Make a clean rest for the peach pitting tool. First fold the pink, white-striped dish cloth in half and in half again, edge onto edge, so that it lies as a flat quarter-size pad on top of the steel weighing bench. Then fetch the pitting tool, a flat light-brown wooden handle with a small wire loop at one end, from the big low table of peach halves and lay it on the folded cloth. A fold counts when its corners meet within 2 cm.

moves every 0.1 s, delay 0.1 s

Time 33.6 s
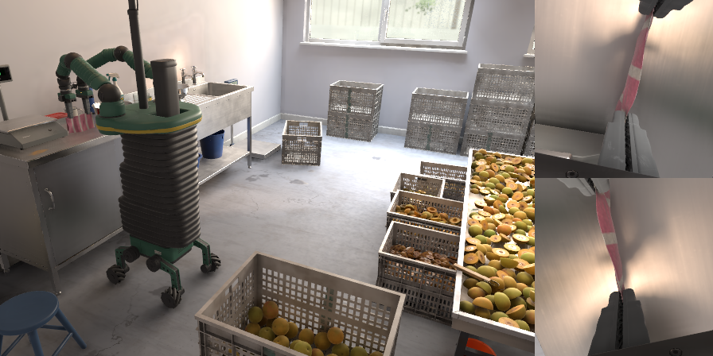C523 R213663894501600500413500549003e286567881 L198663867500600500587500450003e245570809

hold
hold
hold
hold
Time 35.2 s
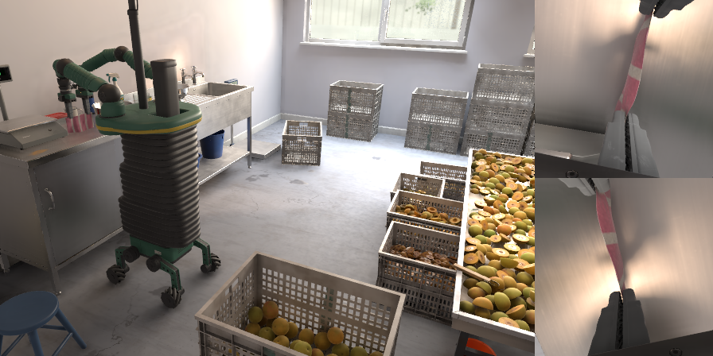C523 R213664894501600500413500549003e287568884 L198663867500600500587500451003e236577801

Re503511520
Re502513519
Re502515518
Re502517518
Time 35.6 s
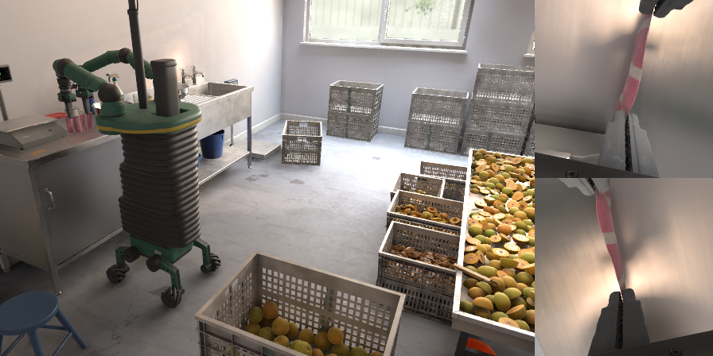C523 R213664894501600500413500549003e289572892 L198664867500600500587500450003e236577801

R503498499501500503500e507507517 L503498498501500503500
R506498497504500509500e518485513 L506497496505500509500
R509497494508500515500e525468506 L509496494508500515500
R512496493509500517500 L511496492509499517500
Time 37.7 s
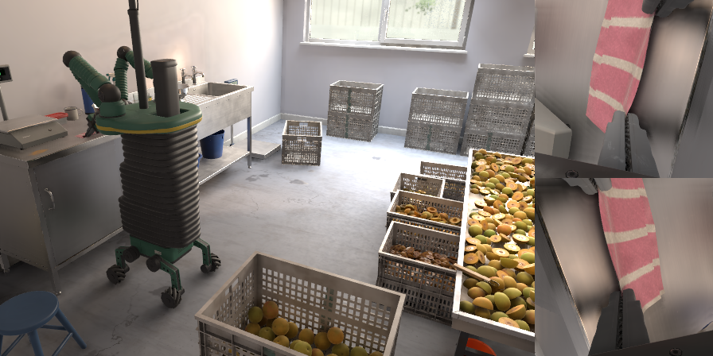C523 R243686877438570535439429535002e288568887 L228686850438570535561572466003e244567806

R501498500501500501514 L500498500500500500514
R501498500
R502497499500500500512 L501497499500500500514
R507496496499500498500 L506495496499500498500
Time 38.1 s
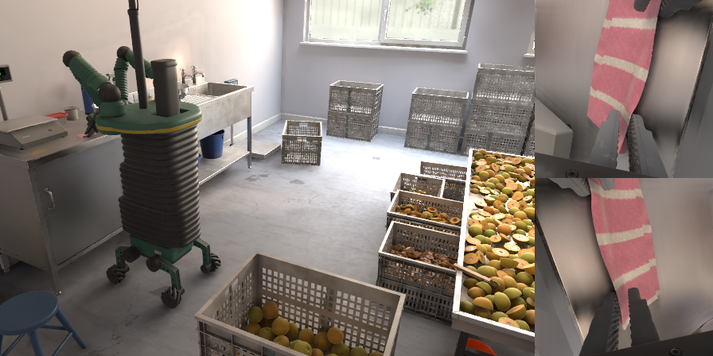C523 R242685877437569536440427534017e288568887 L227685850437569536560572466018e245567806

R511492494498500495506 L511491494497500495506
R512484494496500491500 L511483494495500492500
R511479494493501489500 L510479494494499489500
R509479496490505490500 L507482496497495487500
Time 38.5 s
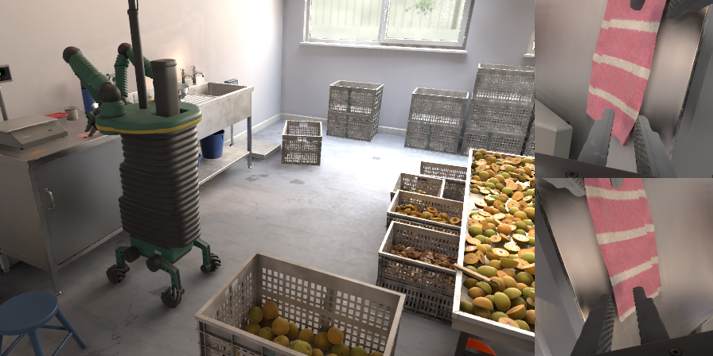C523 R246681875444576533434435537024e296556885 L231681848444577531566564462025e250555800

R506482499488509492500 L503488499500491486500
R504484501488511492500 L501492500500489485500
R505485500488512492500 L499492500500488485500
R505484500488512492500 L500492500500487486500
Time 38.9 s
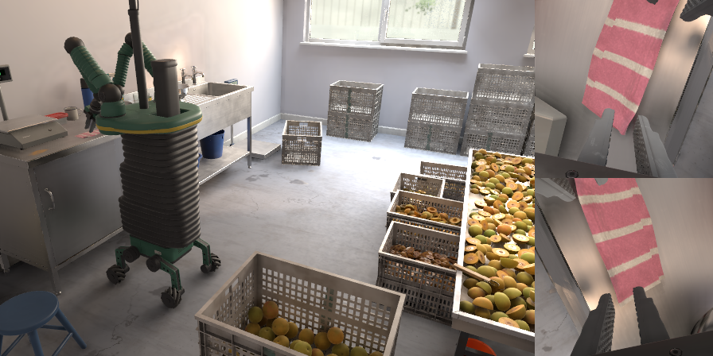C523 R249674875457587525433451556024e307545881 L232676847457587523583548471025e256547794

R506483500489513493500 L502491500500487487500
R505484500489513493500 L502492500499487487500
R506486501490513492500 L501492500498487487500
R507487502490513491500 L502494501498487487500
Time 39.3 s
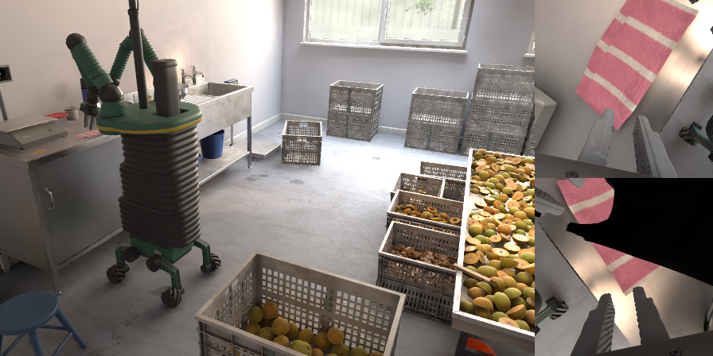C523 R251667875470594517441468574024e314539879 L232673848471594516594531488025e258545792

R509488504491514491503 L502495502498487488500
R515487511492514493500 L502495503498486489500
R523486520493515495506 L502494505499484491503
R530489530495516497500 L501494506500483494500
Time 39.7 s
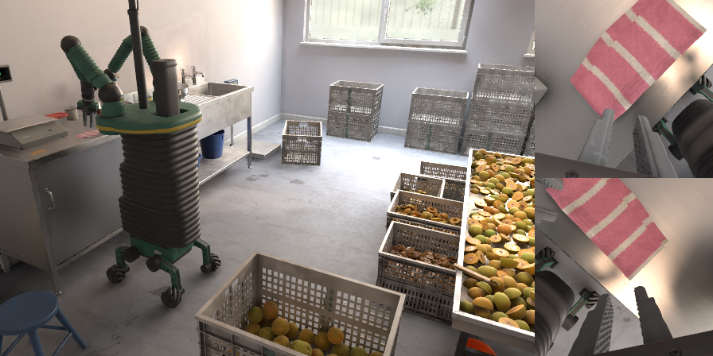C523 R255662879483598510455484588031e322538885 L232671849485598508599515507025e252548789

R535493537496516498504 L500495508501483496503
R536495540496515498500e528496509 L500496509501482496500
R535495540497515498504e527498509 L499497511500482497500
R534495540497516498500 L498498512500483497500
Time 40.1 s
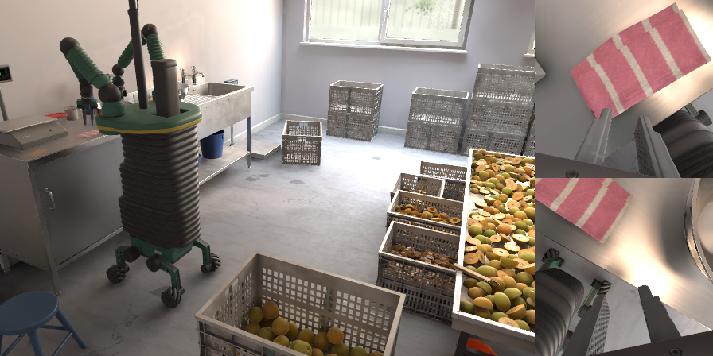C523 R270659894488599506477491597039e334536887 L231669853490599506594508533028e251551792

R535495540497516498504 L498498511500483497503
R535495540498516498500 L499497511500482497500
R535495540498516498504 L499497510500482497500
R535494540498515498500 L499497511500482497500
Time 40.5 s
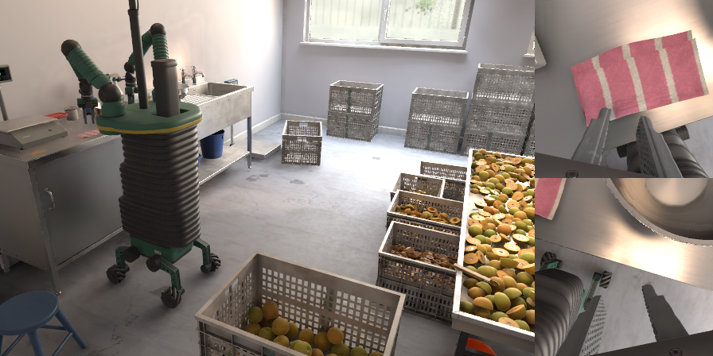C523 R284658912492600504500496600047e344535889 L230669859493600503583504556031e250554796

R535494540498515498504 L498497511500482497503
R535495539499516498500 L498498511500482497500
R534495539499516498504 L498498511499483498500e496510509
R534494539499515497500 L498497510499483498500
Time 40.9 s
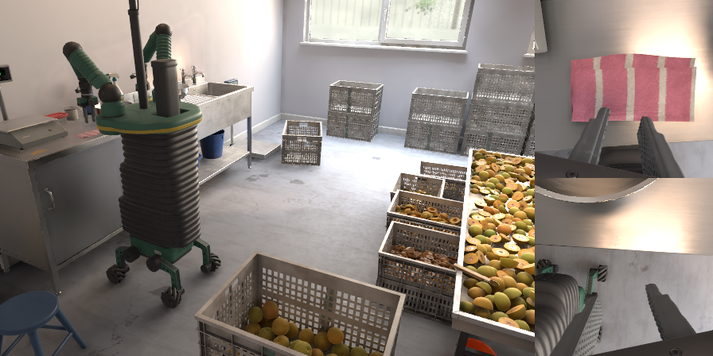C523 R299656929495600503523499597055e350536891 L230668864497600501565501576034e249557801

R535494539498515497504e513509515 L499497509499484498500
R535495539499516497500e513510516 L499498506500490499500
R532495536499515498500 L500499501500496499503
R520496522500509498500
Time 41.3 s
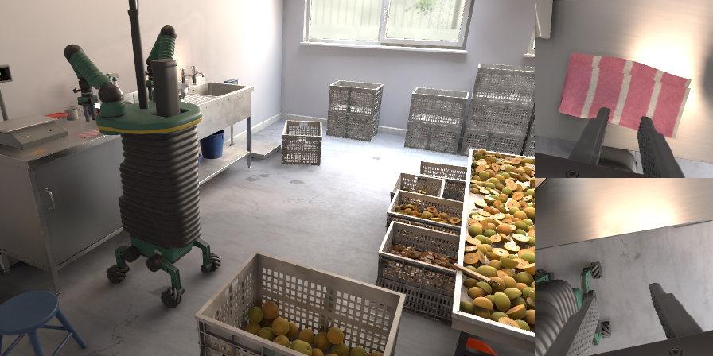C523 R314654946498600500545500589060e356540897 L229668868500600499549501587036e249559803

R507497506501503499500 L500498498
hold
hold
hold
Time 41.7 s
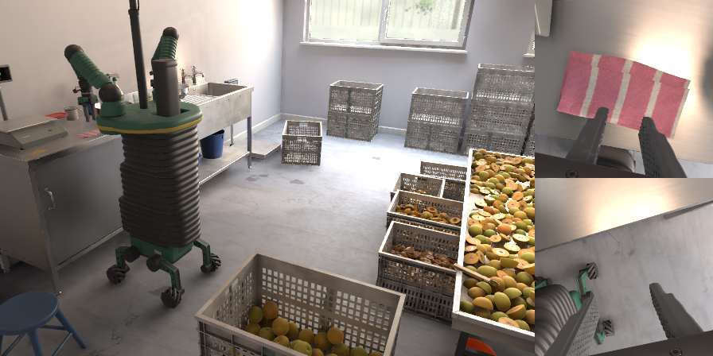C523 R318654950499600500549500587060e356540898 L229668867500600499549500587037e249559803

R501498499
hold
hold
hold
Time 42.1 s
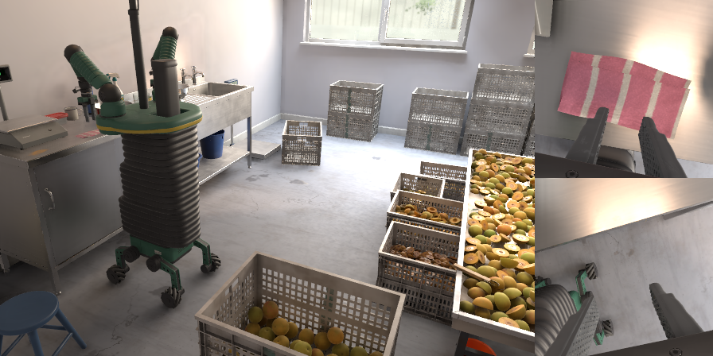C523 R318654950499600501549500587060e356540898 L229668867500600499549500587037e249559803

hold
hold
R500498498
R499498498 L500499498
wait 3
L497515500501501501500
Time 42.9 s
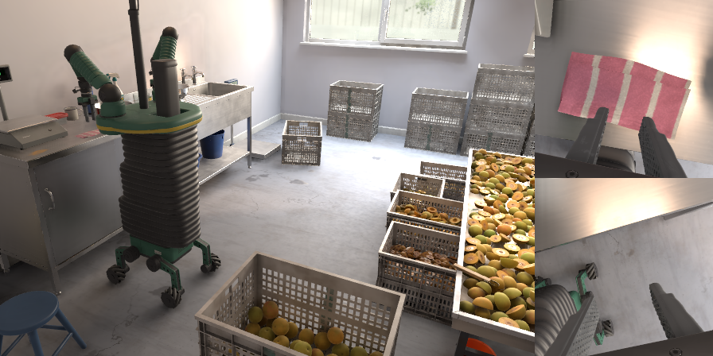C523 R317654950499600501549500587060e356540898 L229668867500600499549500587037e249559803

L493532502501502501500
L492539503500503500500
R500498499 L492536503500502500500
L495527501501501501500
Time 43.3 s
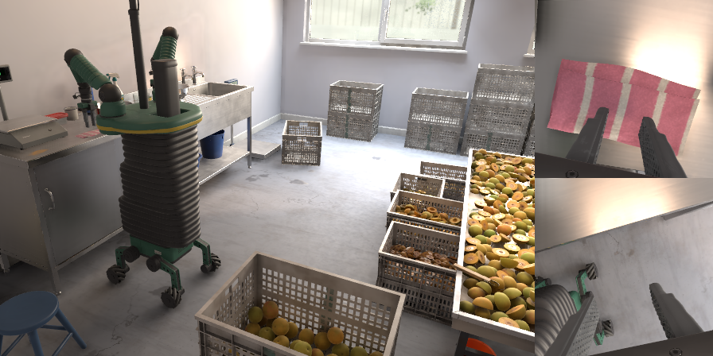C523 R317654950499600501549500587060e356540898 L226681869500600500552500586037e245569808

L498516500
L501506498
L501501498
hold
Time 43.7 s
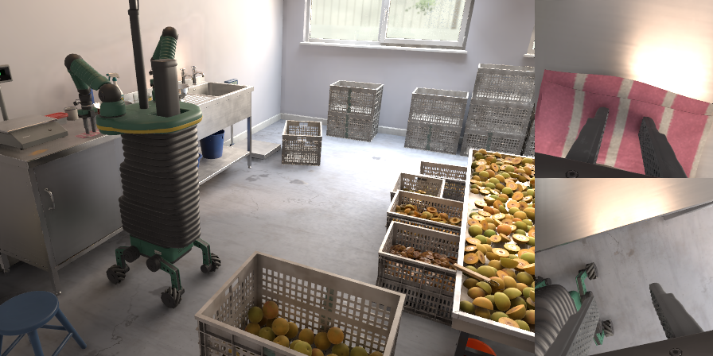C523 R317654950499600501549500587060e356540898 L225688869500600500552500585037e244572809

hold
L501499499
L501501499500500500497
L501502499500500500496
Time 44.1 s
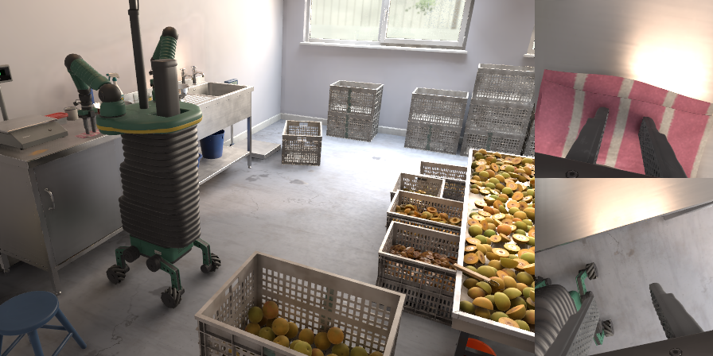C523 R317654950499600501549500587060e356540898 L225688869499600500552500585037e244572810

L501503498
L500503498500500500503
hold
L500502498
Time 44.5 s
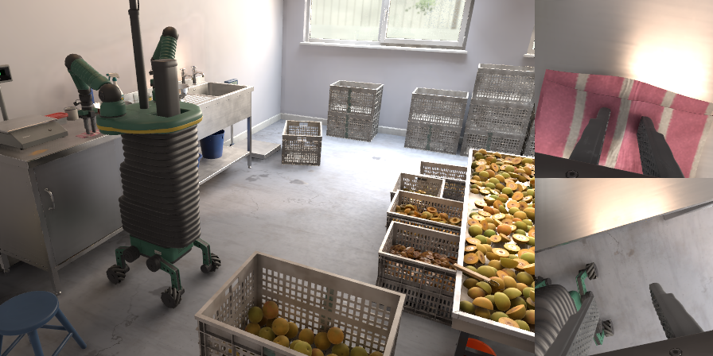C523 R318654950499600501549500587060e356540898 L225688869499600501552500585036e244572810

hold
L501502498500500500496
hold
hold
hold
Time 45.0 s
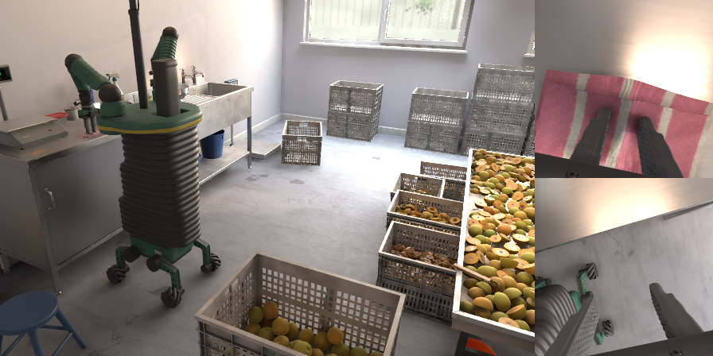C523 R317654950499600501549500587060e356540898 L225688869499600501552500585033e244572810

L500502498499500499496
hold
L501502498500500500500
hold
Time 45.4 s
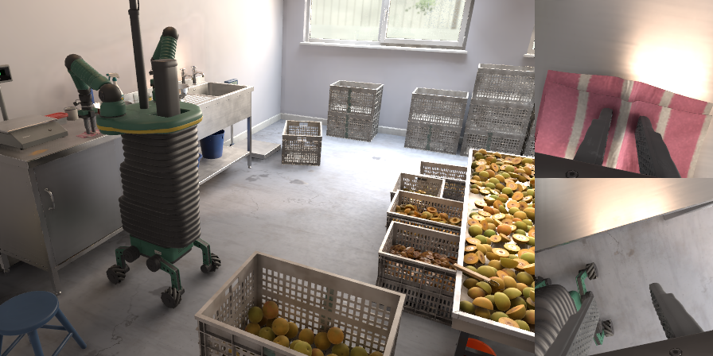C523 R317654950499600501549500587060e356540898 L225688869500600500552500585029e244572810

L500502498500500500496
hold
hold
hold
L501502499500500500496
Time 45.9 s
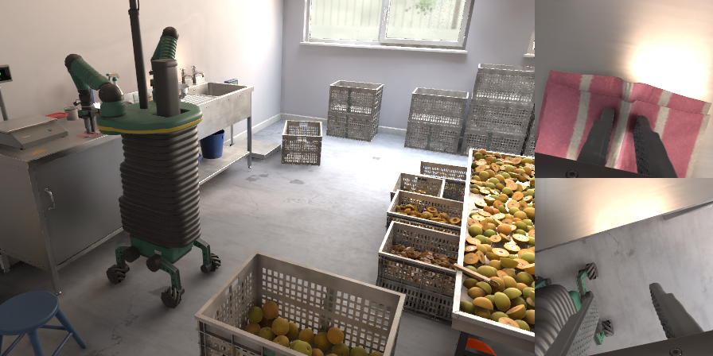C523 R317654950499600501549500587060e356540898 L225688869499600501552500585025e244572810

hold
hold
hold
L500502498500500500495
hold
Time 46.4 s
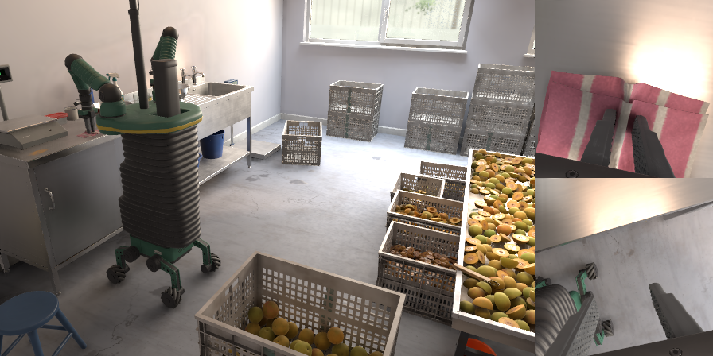C523 R317654950499600501549500587060e356540898 L225688869499600501552500585017e244572810

hold
hold
L501503498499500499496
hold
L501502498500500500500
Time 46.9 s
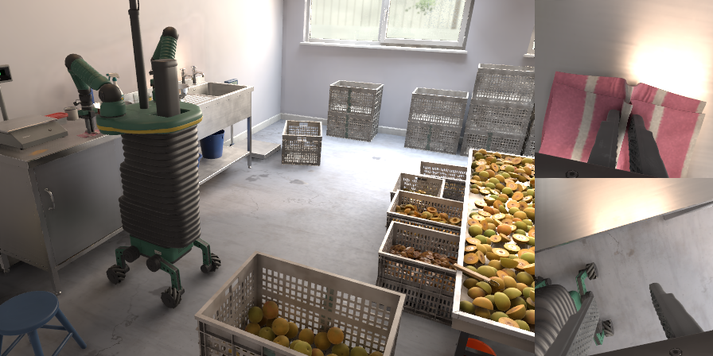C523 R317654950499600501549500587060e356540898 L225688869500600500552500585014e244572810

hold
L501502498500500500496
hold
hold
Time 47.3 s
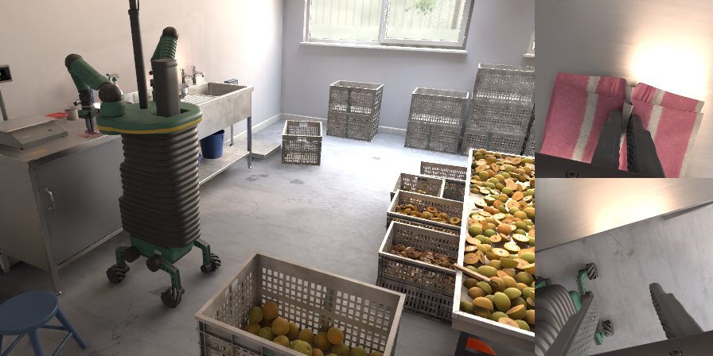C523 R317654950499600501549500587060e356540898 L225688869499600501552500585010e244572810

hold
L501503498500500499497
hold
hold
L501502498
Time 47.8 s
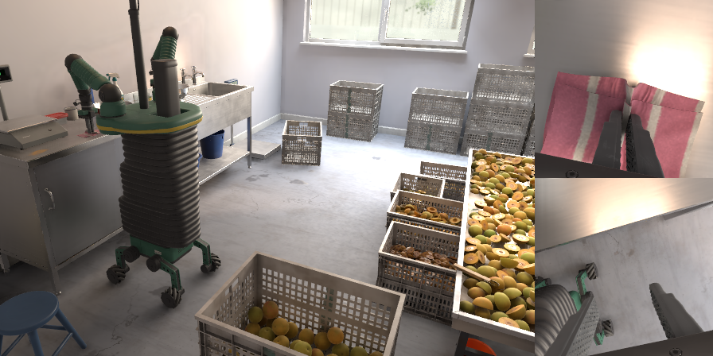C523 R317654950499600501549500587060e356540898 L225688869500600501552499585008e244572810

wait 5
L501503498
hold
L501502498
hold
hold
hold
hold
L501503498
hold
L501502498
hold
hold
hold
L501503498
hold
L501502498
hold
hold
hold
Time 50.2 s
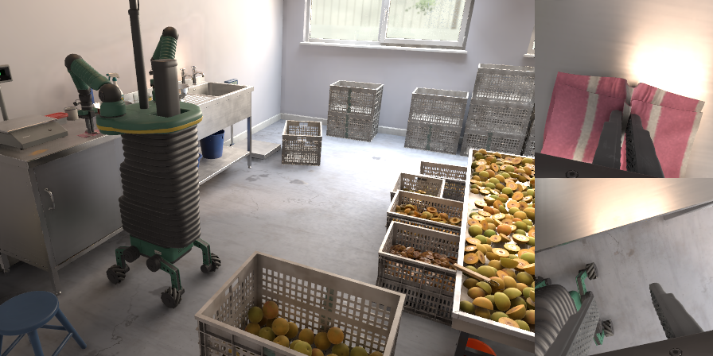C523 R317654950499600501549500587060e356540898 L225688869500600501552499585008e244572809

hold
L501503498
hold
L501502498
hold
hold
hold
L501503498
hold
L501502498
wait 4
L501503498
hold
L501502498
hold
hold
hold
L501503498
hold
L501502498
hold
hold
hold
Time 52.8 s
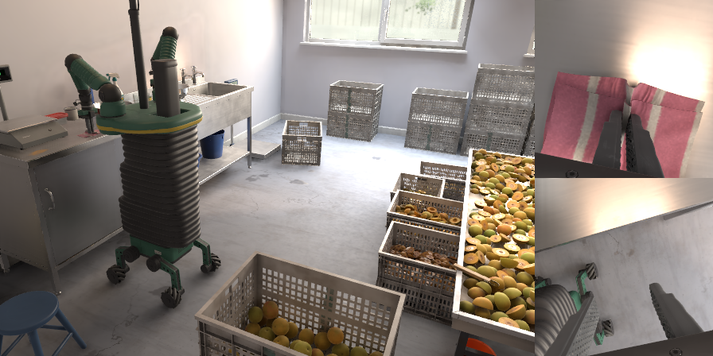C523 R317654950499600501549500587060e356540898 L225688869500600501552499585008e244572810

L501503498
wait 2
L501501498499500500530
L501500498
L501499499
hold
